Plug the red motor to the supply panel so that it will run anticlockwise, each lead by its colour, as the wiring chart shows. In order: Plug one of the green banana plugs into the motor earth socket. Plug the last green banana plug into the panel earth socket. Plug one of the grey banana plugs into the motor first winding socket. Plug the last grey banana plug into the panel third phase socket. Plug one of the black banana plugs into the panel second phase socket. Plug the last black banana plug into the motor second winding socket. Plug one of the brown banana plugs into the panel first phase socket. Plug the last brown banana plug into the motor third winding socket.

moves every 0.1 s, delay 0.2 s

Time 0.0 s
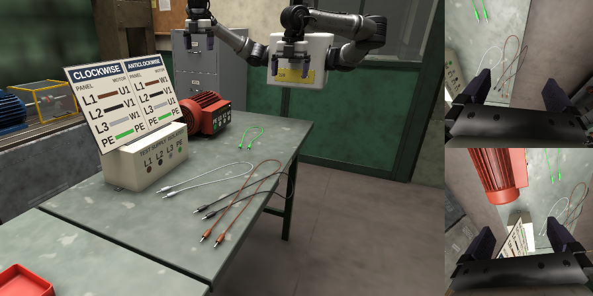C524 R478523558500600500590500456094e473491638 L561540497500600500590500456094e637507524

hold
R500498500 L500498500
R500493500e500493500 L500493500e500493500
R500486500e500486500 L500486500e500486500
R500480500e500480500 L500480499e500480500
R500476500e501478500 L500476499e499478501
R500475500e501478499 L500475500e499478501
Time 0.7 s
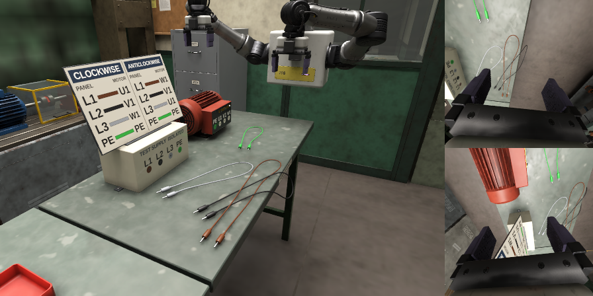C524 R478518558500600500590500456094e473486638 L561535497500600500590500456094e637502524

R500478500e500479499 L500478501e500479500
R500478500e500479500 L500479501e500479500
R500479500e500479500 L500480500e500479500
R500480500e500479500 L500480500e500480500
R500480500e500480500 L500480500e500480500
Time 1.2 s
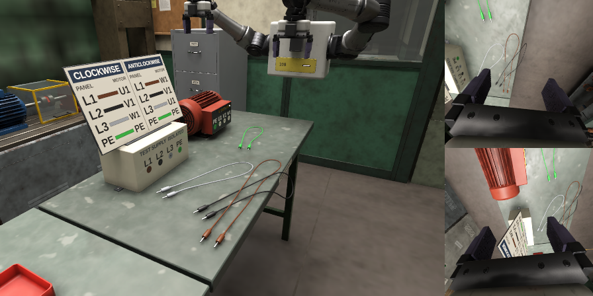C524 R478505558500600500590500456094e473474638 L561522497500600500590500456094e636490524

R500480500e500480500 L500480500e500480500
R500480500e500480500 L500480500e500480500
R500480500e500480500 L500480500e500480500
R500481500e500480500 L500481500e500480500
R500481500e500480500 L500481500e500480500
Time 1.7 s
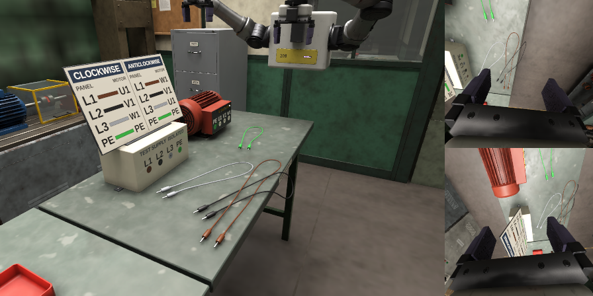C524 R478494558500600500590500456094e473463638 L561512497500600500590500456094e636479524

R500482500e499481500 L500482500e500481499
R500486500e498482500 L500486500e501483499
R500493500e499489500 L500493500e501490499
hold
hold
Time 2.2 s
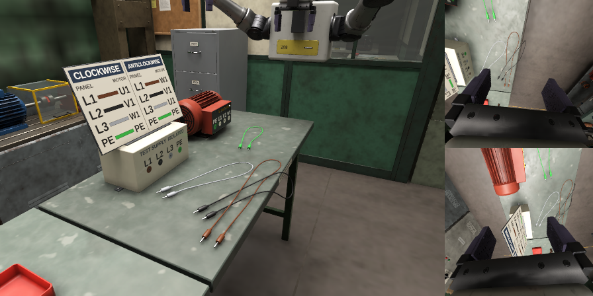C524 R478487558500600500590500456094e473454638 L561504497500600500590500456094e637470524

hold
hold
hold
L500500500
L501503498
L502507497501499501500
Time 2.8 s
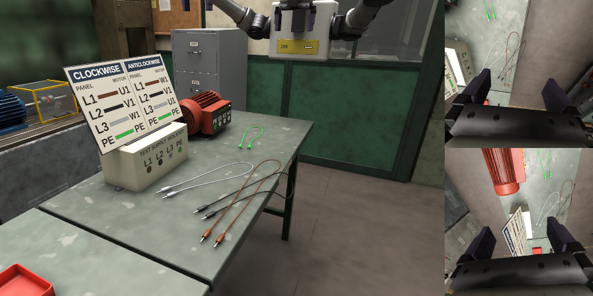C524 R478487558500600500590500456094e473454638 L561504497500600500590500456094e637470524

L504512495503498502500
L506516493503497503500
L508521491504497503500
L509526490504496504500e513523491
L511531489505495504500e517528491
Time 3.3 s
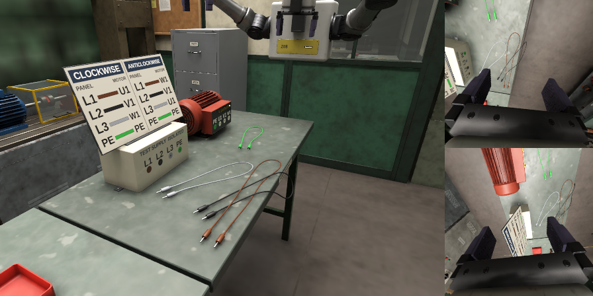C524 R478487558500600500590500456094e473454638 L563510494497600503591504459094e640476521

L514535489506494505500e520530491
L517539487506493505500e522532492
L520543487506492505500e526535494
L523547488507491506500e527536495
L527550488507489506500e530538497
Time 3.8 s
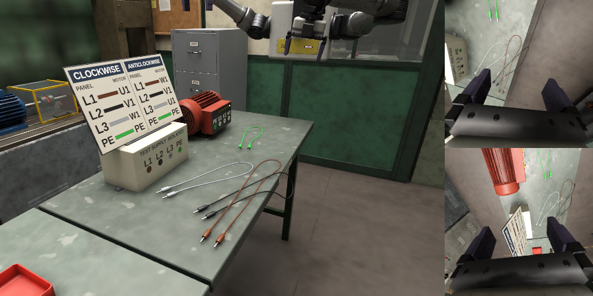C524 R478487558500600500590500456094e473454638 L570528488488598513594516469094e651492517

Re500501500 L531552489506488505500e534540500
L535554491506487505500e536540503
L540557492506487504500e539541508
L545558494505486503500e540539511
L550557497504485502500e545535516
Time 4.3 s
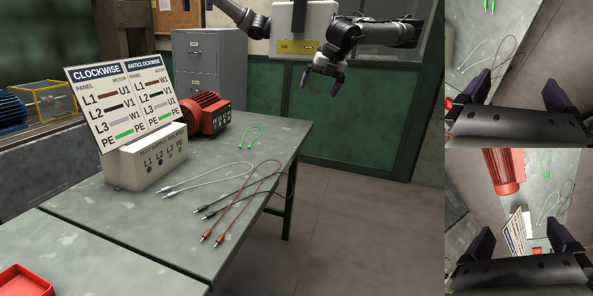C524 R478487558500600500590500456094e473455638 L586556482474595520596528492094e669513518

L555556500504484502500e546532519
L559555502503483501500e546529522
L562553504502483499500e546524526
L566549507501484498500e546518528
L570544510500485497500e546512530
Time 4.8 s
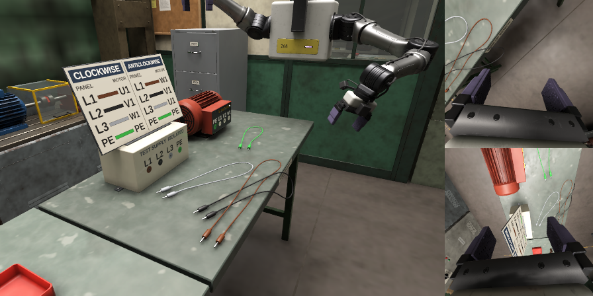C524 R478487558500600500590500456094e473455638 L615586482466592518593530522094e693530528

L573539512499485496500e546505532
L573533514498486495500e543500532
L573527516498487493500e540494532
L573521517497488492500e537489531
L571514517496489492500e534483529
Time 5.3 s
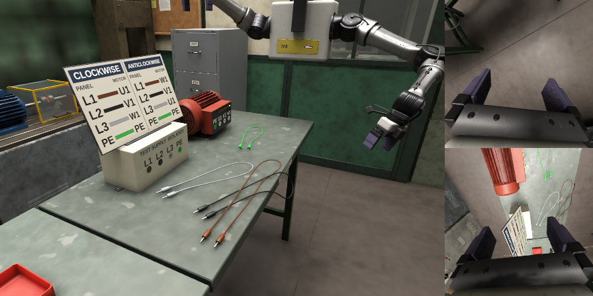C524 R478487558500600500590500456094e473455638 L652607488469595508585524546094e716532545

L568508516496491491500e530479527
L564503516496493491500e525475523
L557499516496495492500e521472519
L550496517497497492500e517471516
L543493516498498493500e513473513
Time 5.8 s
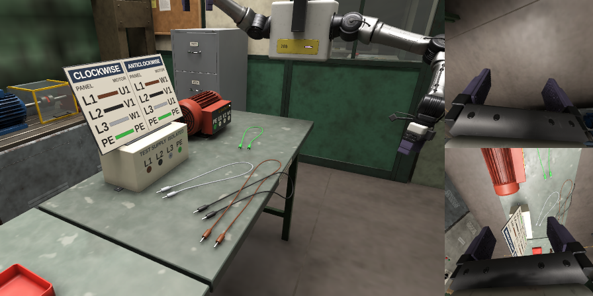C524 R478487558500600500590500456094e473454638 L689612497484599496579515559094e731520559

L537491514498500493500
L532490512498501494500
L528489510498501494500
Re500499500 L524489510498502494500e502474503
L520489508498502495500e500476500
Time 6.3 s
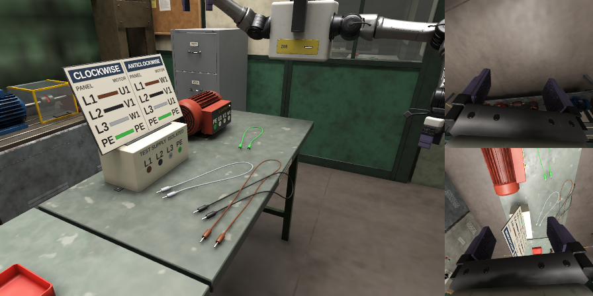C524 R478487558500600500590500456094e473455638 L709608504496600491580509560094e736506564

L516490506499503495500e498478498
L512491504499503496500e497481497
L509492504500502497500e497485497
L507492503500502497500e497485498
L506494502500502498500e497490497
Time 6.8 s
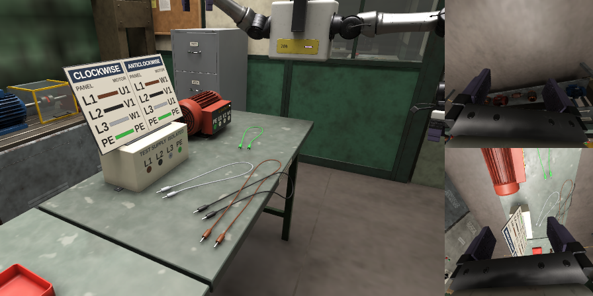C524 R478487558500600500590500456094e473454638 L718603508504599489583503556094e735494563

L504496501500502498500e498491499
L503497501e498494498
L501499501500501499500
hold
L500499500
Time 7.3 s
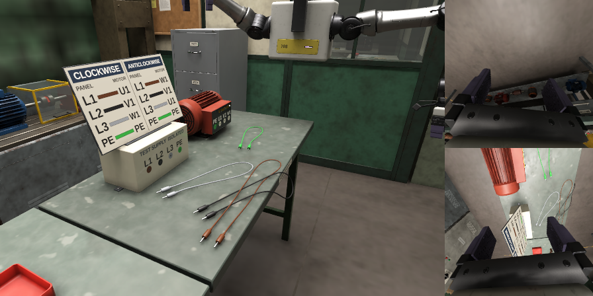C524 R478487558500600500590500456094e473454638 L721600509507599489585500553094e734490562

hold
hold
hold
B500500497
B500500491
B500500483
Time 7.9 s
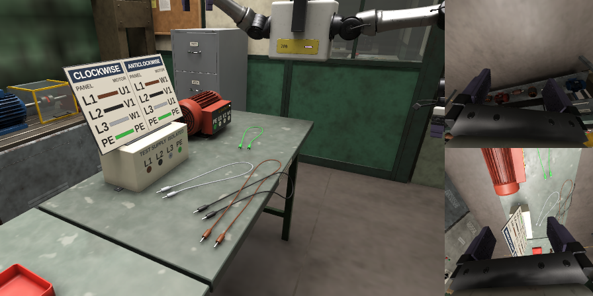C524 R478487558500600500590500456094e473454639 L721600509508599488585500553094e734490562

B500501474
B500501465
B500501457
B500501451
B500501444
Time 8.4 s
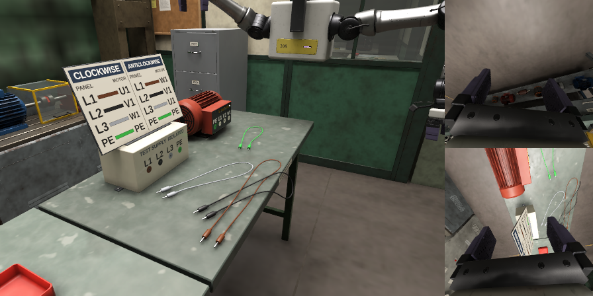C524 R471487570500600500585500448094e473454653 L708600499507599488589500545094e725490549

B500501438
B500501432
B499502427
L500500500 B499502423
B500502420
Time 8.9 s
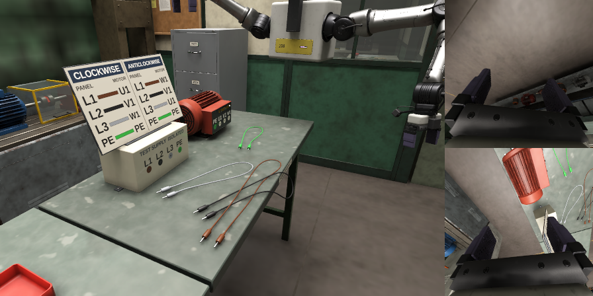C524 R458487602500600500571500430094e479454683 L673600480504599487597500524094e699490523

B500502418
B499502416
B498501416
B499501416
B499502417
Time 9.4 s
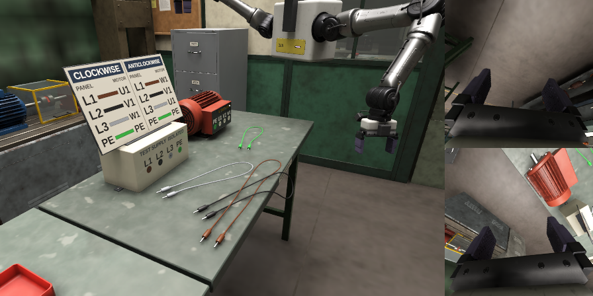C524 R453487648500600500547500412094e498454720 L622600467500599486600500494094e660490501

B499502419
B499501422
B498501426
B498501430
B499501436
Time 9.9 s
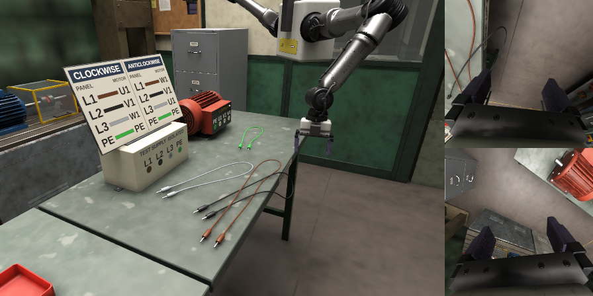C524 R462487693500600500519500402094e526454748 L570600470496599487593500464094e616490492

B499501442
B499501448
B499500455
B499500463
B500500471
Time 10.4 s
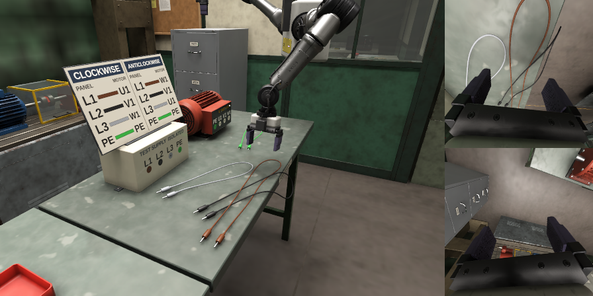C524 R477487724500600500497500400094e550454763 L534600483493599488583499445094e585490493

B500500479
B500500487
hold
hold
hold
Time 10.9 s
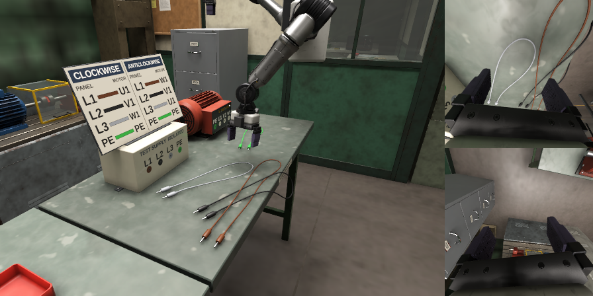C524 R484487735500600500489500401094e558454767 L520600490492599489578500438094e575490495

hold
L499508499500500500460
L498517498500500500460
L498526498500500500460
L497531498
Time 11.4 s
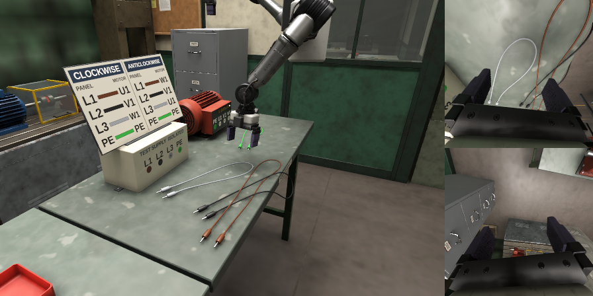C524 R484487735500600500489500401094e558454767 L520602489492599489578500438094e575494495

L497534497500500500460
L497533497500500501460
L497527498500500501460
L497519498500501500460
L498510499500500500460
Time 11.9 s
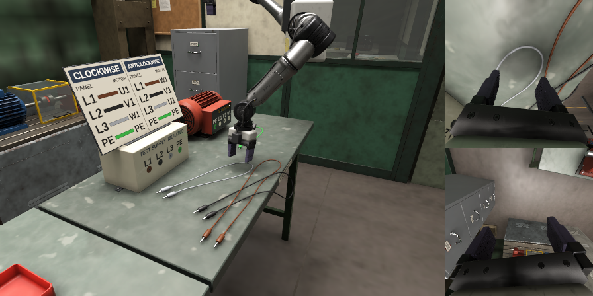C524 R484487735500600500489500401094e558454767 L519618488491599489578500438058e578513494

L500503499499500500463
hold
L500500500500500500500
hold
hold
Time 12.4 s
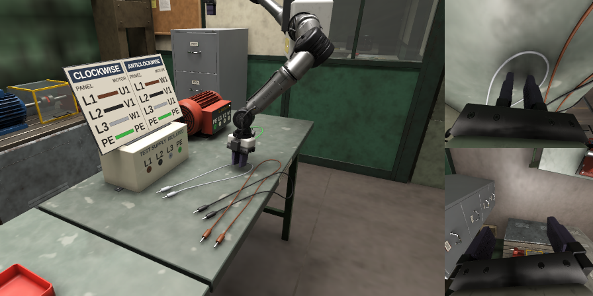C524 R484487735500600500489500401094e558454767 L518622487491599489578500438013e578517495

hold
L500502500
L500504500
L500505500
L500505500
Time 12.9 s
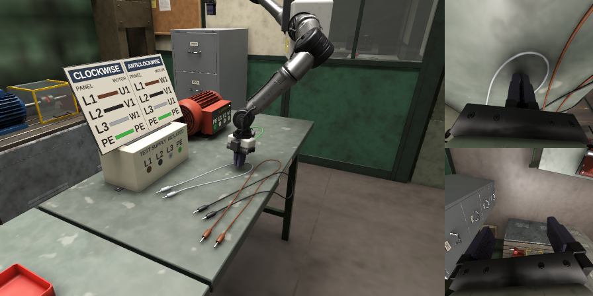C524 R484487735500600500489500401094e558454767 L518623488491599489578500438004e578518495

L500505500
L500505500
L500505500
L500500500
hold
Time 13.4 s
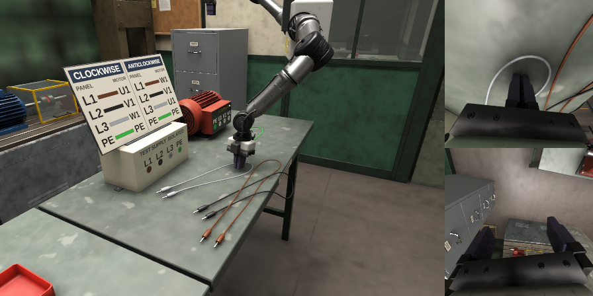C524 R484487735500600500489500401094e558454767 L518625487492599489578500438004e578520495

hold
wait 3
L505499507
L510499515
L515499525
L518499532
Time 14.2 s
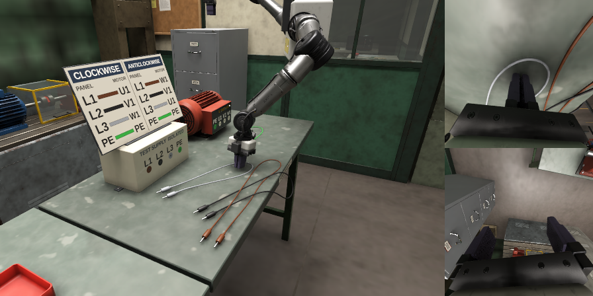C524 R484487735500600500489500401094e558454767 L520625491491599489578500438004e578518495

L520500537
L522501539500500500500
L521500537
L519500534
L515501526
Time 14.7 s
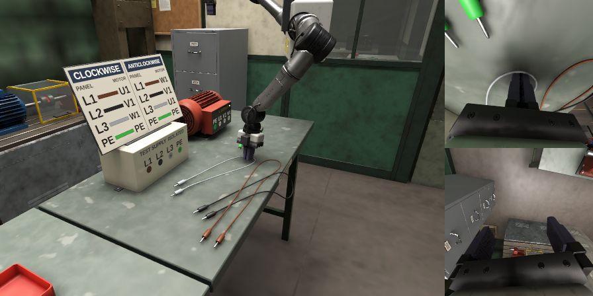C524 R484487735500600500489500401094e558454767 L531624509491599489578500438004e579513494

L511501519
L505500510
hold
hold
hold
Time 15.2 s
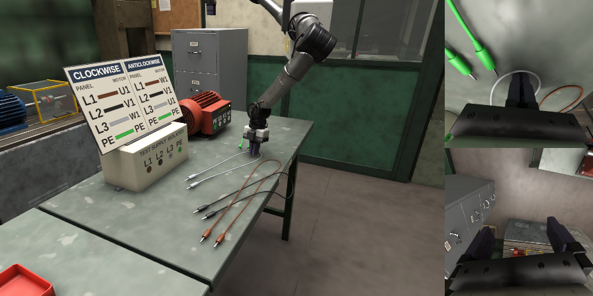C524 R484487735500600500489500401094e558454767 L535624518491599489578500438004e579513494

L498491497500500500526
L495480495499499501500
L490468498498496502500
L488463508497492502500
L488470524495488503500
L490482537493485504500
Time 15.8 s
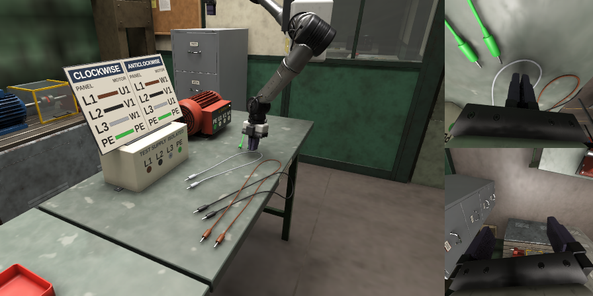C524 R484487735500600500489500401094e558454767 L532615517490599487581500441004e576503494

L491490545492483504500
L491492546492483504500
L491494543492484503500
L492497539492485503500
L493504528493488502500
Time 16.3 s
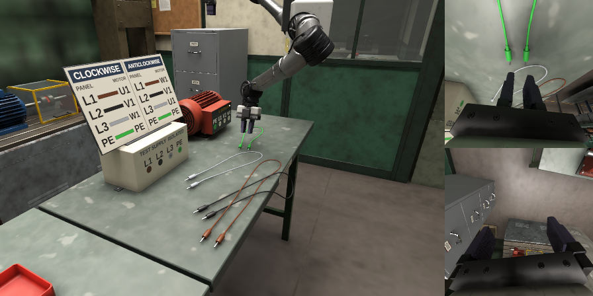C524 R484487735500600500489500401094e558454767 L527606537489595471594500466029e578526497

L495510516495492501500
L497509506
hold
hold
hold
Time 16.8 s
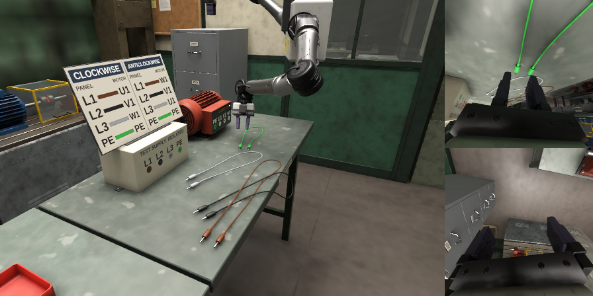C524 R484487735500600500489500401094e558454767 L525608548492592462598500481030e576544503

L499506494
L497512488
L496517482500501500500
L496521480
L497525482500501500500
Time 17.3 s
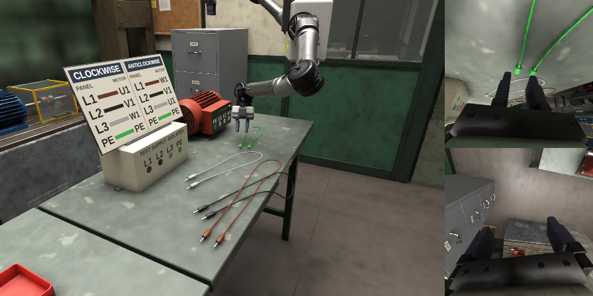C524 R484487735500600500489500401094e558454767 L523613543492592462598500480030e577543503

L497524486
L499519492
L499513496
L500507499
hold
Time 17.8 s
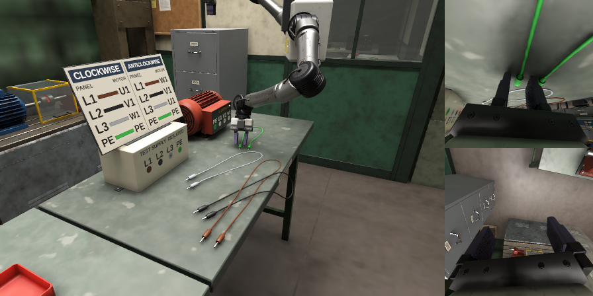C524 R484487735500600500489500401094e558454767 L522623537492592462598500479030e579545504

hold
L500501500500500500470
hold
hold
hold
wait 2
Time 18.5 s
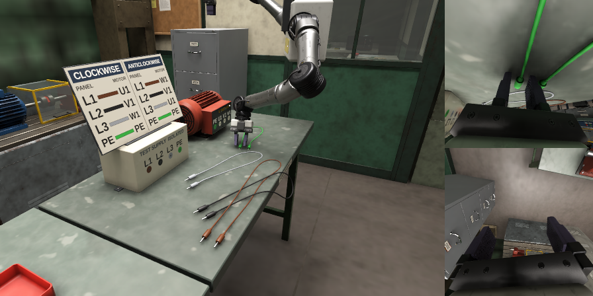C524 R484487735500600500489500401094e558454767 L522624537492592462598500479020e579545504

hold
hold
L499492500500501500500
L497481499500503500500
L490472496500508500500
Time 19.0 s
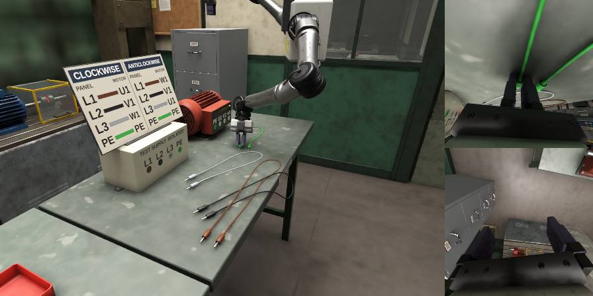C524 R484487735500600500489500401094e558454767 L522623537492592462598500479013e579544503

L483470494500513500500
L479476494500516500500
L478483494500518500500
L477489494500519500500
L477493493500519500500
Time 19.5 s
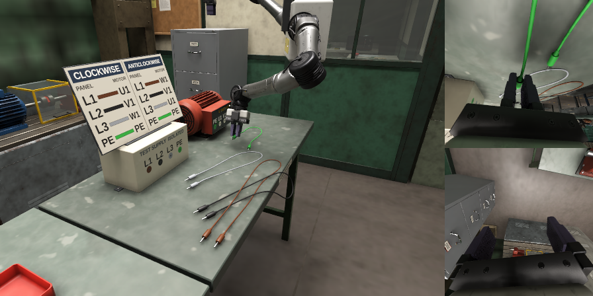C524 R484487735500600500489500401094e558454767 L514610534483592465590500456013e576534499

L477495493500518500500
L478496494500518500500
L480497496500519501500
L484498497500519501500
L487498499500518500500
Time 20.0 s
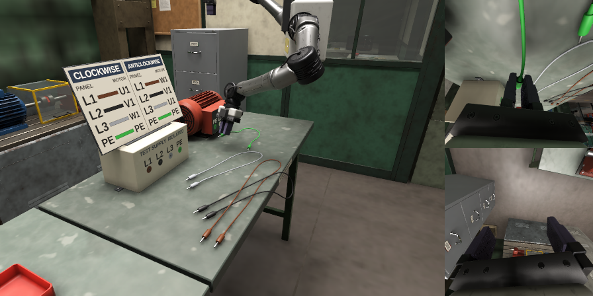C524 R484487735500600500489500401094e558454767 L502607531472592473570500428013e574531499

L490497501500518500500
L493497503500519500500
L496497504500519500500
L500497505501518500500
L503498507501518500500
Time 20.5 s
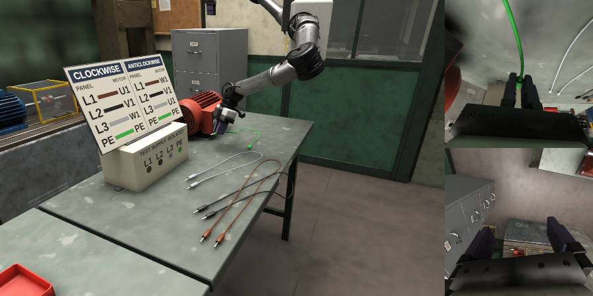C524 R484487735500600500489500401094e558454767 L497606532464592483541500409013e574527498

L506498509500518500500
L509498511500519500500
L512497513500519500500
L515497514500519500500
L517498516500518500500
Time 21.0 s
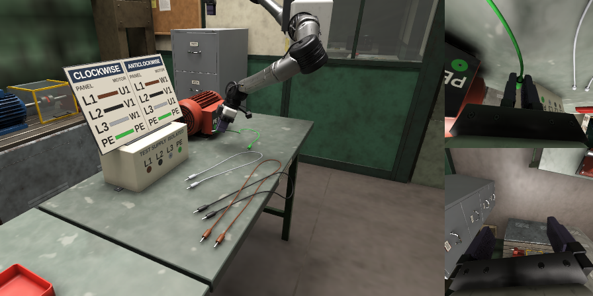C524 R484487735500600500489500401094e558454767 L501605537461592497508500400013e575521496

L517499516500518500500
L517500517500519500500
L516501517500519500500
L513504518500518500500
L509508518500516499500
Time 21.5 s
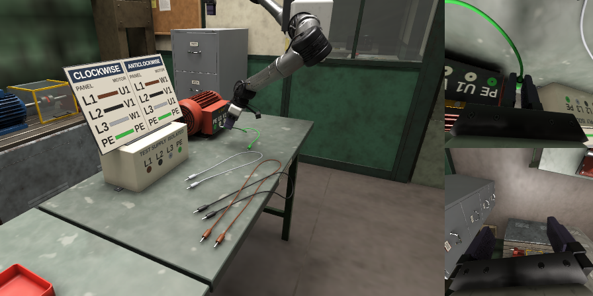C524 R484487735500600500489500401094e558454767 L510604545462592510474500404013e576515495

L502513517501512499500
L496515513501508500500
L496510507
hold
hold
